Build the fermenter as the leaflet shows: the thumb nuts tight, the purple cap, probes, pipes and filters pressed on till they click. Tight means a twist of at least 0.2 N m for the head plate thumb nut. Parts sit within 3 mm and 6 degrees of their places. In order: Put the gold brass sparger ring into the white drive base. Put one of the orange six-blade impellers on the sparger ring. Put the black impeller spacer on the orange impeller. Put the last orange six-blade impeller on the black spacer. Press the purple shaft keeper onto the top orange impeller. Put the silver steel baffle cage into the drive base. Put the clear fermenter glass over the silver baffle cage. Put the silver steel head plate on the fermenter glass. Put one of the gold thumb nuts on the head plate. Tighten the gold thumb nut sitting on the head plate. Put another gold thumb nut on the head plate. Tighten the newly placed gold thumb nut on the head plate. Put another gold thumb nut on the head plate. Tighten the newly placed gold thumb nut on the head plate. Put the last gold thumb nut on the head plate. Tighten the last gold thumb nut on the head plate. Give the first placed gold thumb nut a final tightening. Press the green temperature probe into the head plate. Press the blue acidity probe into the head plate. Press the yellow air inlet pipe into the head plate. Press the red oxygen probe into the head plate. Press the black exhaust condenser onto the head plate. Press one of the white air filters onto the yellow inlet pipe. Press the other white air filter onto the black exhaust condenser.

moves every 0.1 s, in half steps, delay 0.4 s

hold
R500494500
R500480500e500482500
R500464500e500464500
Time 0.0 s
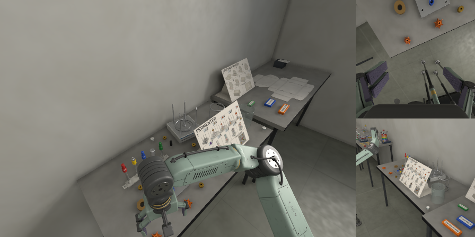C537 R480638308500600500595500532120e560607338

R500456500e500456500
R500460500e500460500
R500470500e502466501
hold
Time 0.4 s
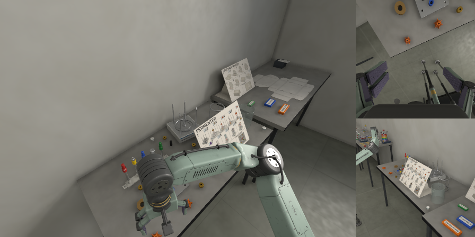C537 R480634308500600500595500532120e560605338

hold
hold
hold
hold
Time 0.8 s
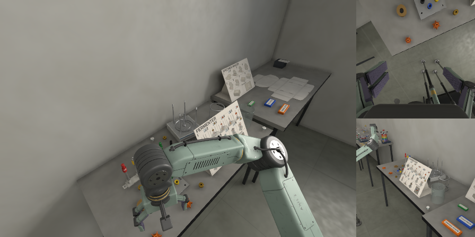C537 R481627308500600500595500532120e560597338

R487520516
R473544533500500500460
R460564545
R455574554
R452578557e477540513
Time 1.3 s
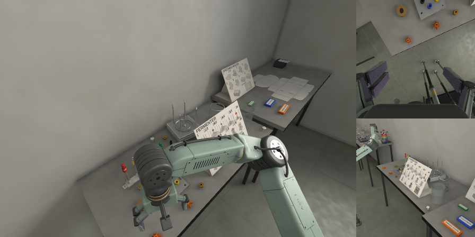C537 R481627308500600500595500532120e560596338

R452580557e476538511
R452578557e473540508
R451580559e469544506
R451580559e471544504
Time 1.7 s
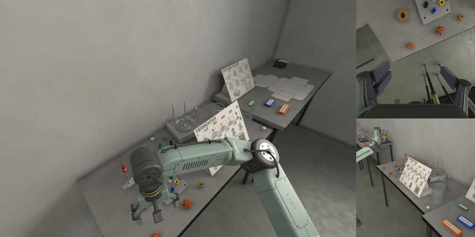C537 R473640317500600500595500532107e556604341

R451582559e467546502
R451580559e461542498
R448582559
R451578559
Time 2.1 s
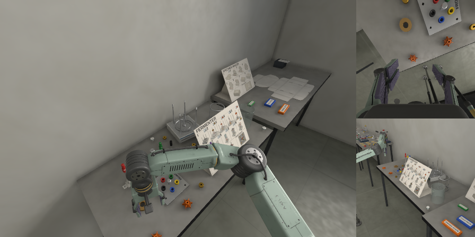C537 R463656329501600500595500532080e550612343

R452576557
R461566548
R468550537
R484526521
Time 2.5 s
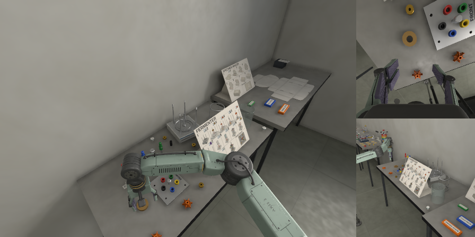C537 R452674342501600499595500532080e542622342

hold
hold
hold
R499528502e502506501
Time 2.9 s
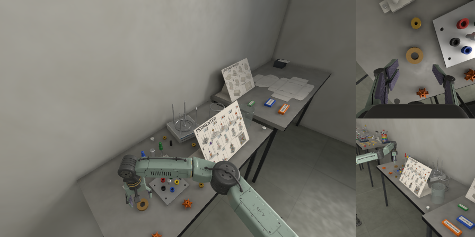C537 R444688352501600499595500532080e533631340

R500556500
R500566500
R500558500
R498532499
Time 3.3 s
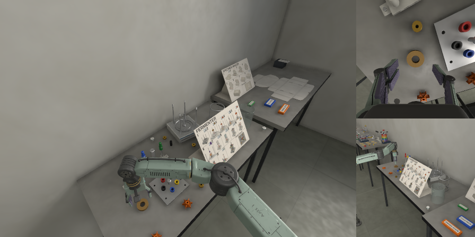C537 R443689353500600500595500532080e532632339

R498510499
hold
R502500501500500500462
hold
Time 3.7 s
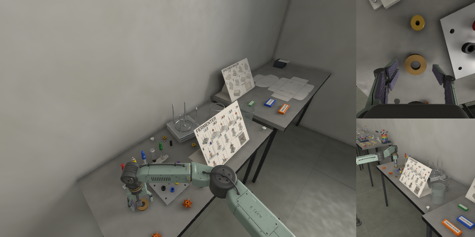C537 R443701353500600500595500532080e532637340

R500500500
hold
hold
hold
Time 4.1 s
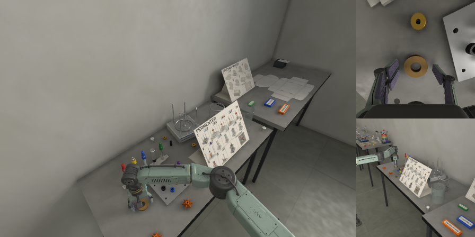C537 R443702353500600500595500532078e532638340

hold
hold
hold
hold
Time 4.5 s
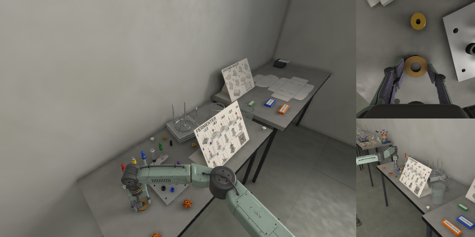C537 R443702353500600500595500532054e532638340

hold
hold
R500488500
R504474501
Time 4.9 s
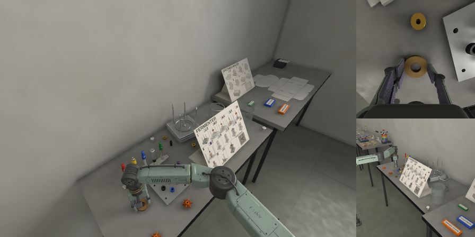C537 R443702353500600500595500532053e532638340

R520446506500502500500e521464509
R538422511
R558418517500504500500
R572424519498506499500
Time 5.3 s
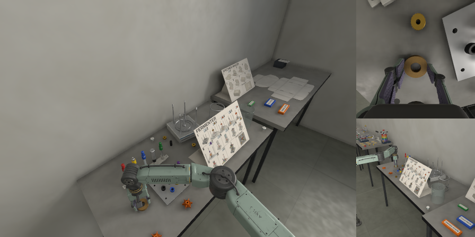C537 R443701353500600500595500532053e532638340

R580428524
R581434523498504499500e574462518
R583436524500506500500e577460515
R587434524e579464512
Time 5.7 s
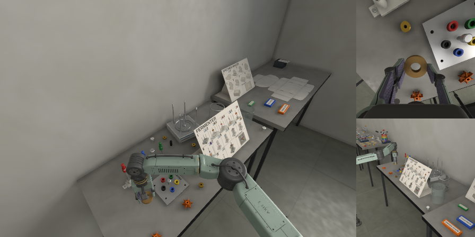C537 R453686356500600501596500529053e540630343

R589436526499504497500e578468506
R586438526499506497500e571472502
R586438526e572470497
R583440524498504499500e569470493
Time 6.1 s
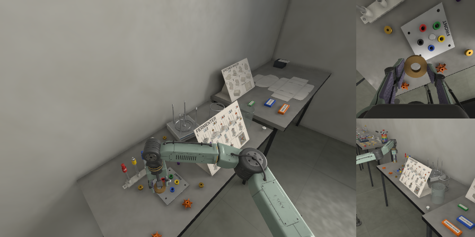C537 R470672360499600501597501526053e557622348

R570450521498504499500
R552464516
R526480508500502500500
R508492503
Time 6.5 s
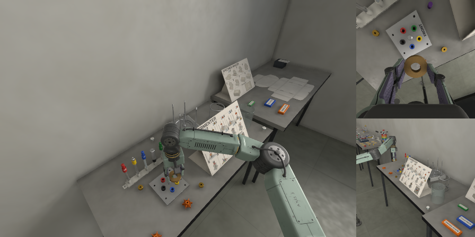C537 R489659366500600500597500523053e574616348

hold
hold
hold
hold
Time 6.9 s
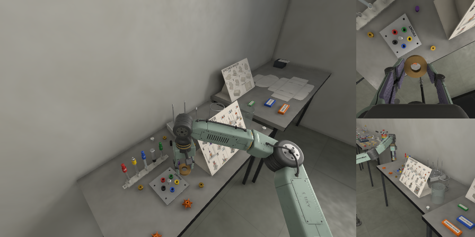C537 R498652368499600500598500521053e583612347

B503498502
B508494504
B515489507
B521484510
B527479514
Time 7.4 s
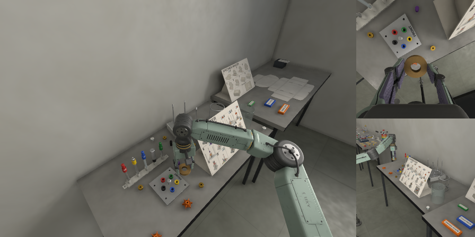C537 R498652368500600500598500521053e583612347

B532475517
B537472519
B542469521
B546466523
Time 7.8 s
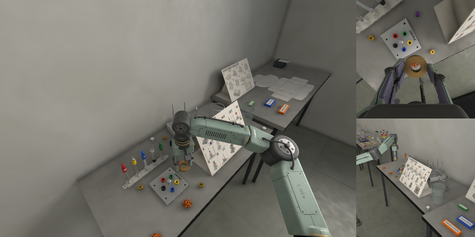C537 R496652374500600500597500523053e582612353

B549463525
B552461527
B554460527
B556459528
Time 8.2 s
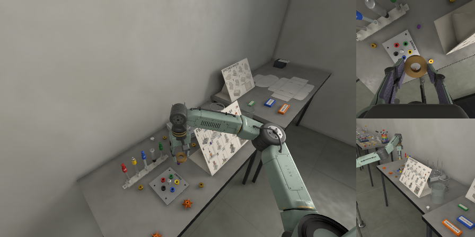C537 R493652388500600500596500529053e580612371

B557458529
B559458530
B558458530
B557458529
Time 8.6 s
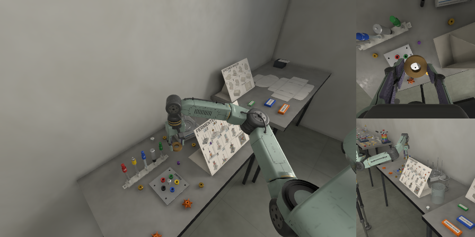C537 R488652406500600500593500536053e576612396

B554460527
B552461526
B548464525
B546466524
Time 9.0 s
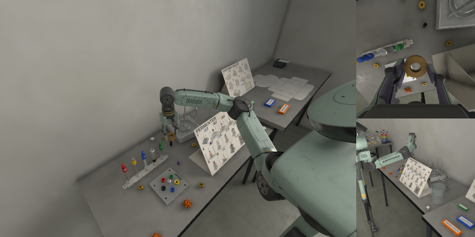C537 R479652425500600500589500545053e568612423

B542469521
B537472519
B532476516
B526480514
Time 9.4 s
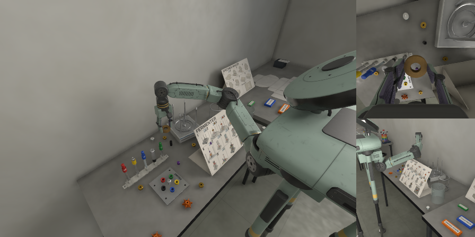C537 R471652442500600500586500552053e560612447

B521484511
B516488508
B510493505
hold
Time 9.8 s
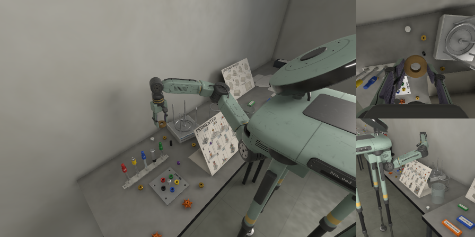C537 R464652453500600500583500556053e552612464

hold
hold
hold
hold
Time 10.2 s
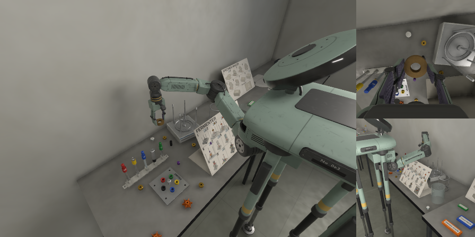C537 R461652457500600500582500558053e548612471

hold
R504498502
R520492520500502500500
R543484541
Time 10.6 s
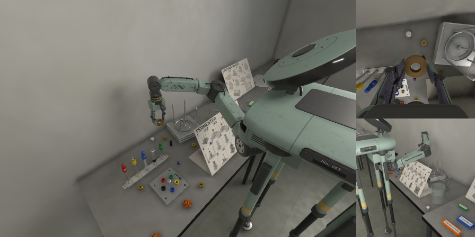C537 R461652457500600500582500558053e548612471

R564478561500504500500e565494515
R575474571500506500500e576492515
R581474574499506498500e577494512
R585478571499506498500e578498509
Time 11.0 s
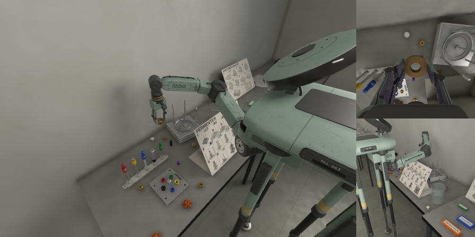C537 R464651460500600500582500557053e550612472

R586482570500506500500e578500506
R586486563500506500500e574502504
R576490551e565502501
R558494538501502497500
